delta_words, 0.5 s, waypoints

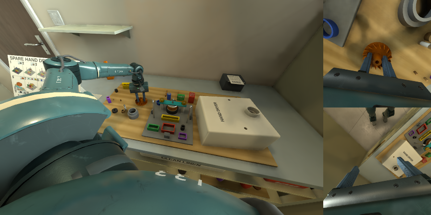R 347 50 92, 0 100 0, -74 0 67, 110. L -137 454 564, 0 100 1, -99 0 -15, 30. Base. Head 42 43. Camera 484, 0 68 73, 100 0 0

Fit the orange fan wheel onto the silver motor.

R right 0 L up 9 ccw 1 close 18 B500500500 E500500
